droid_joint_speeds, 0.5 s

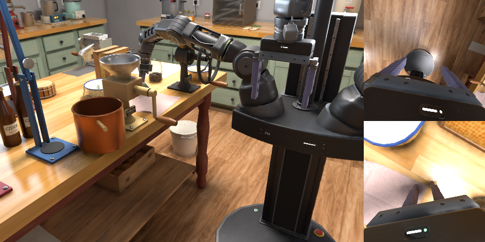R joints 86 49 -46 53 55 71 -79, -62 -812 875, 16 -11 -98, -73 -68 -5, 36. L joints -70 19 -34 97 -6 79 38, 391 -16 1145, 0 0 -100, 0 -100 0, 110. Torso joints 583. Camera 1106 127 1427, -77 -45 -45, -51 86 0

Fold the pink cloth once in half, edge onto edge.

[0.01, 0.02, 0.01, -0.01, 0.01, 0.00, 0.00, 1.00, 0.00, 0.00, 0.00, 0.00, 0.00, 0.00, 0.00, 0.00, 0.000]
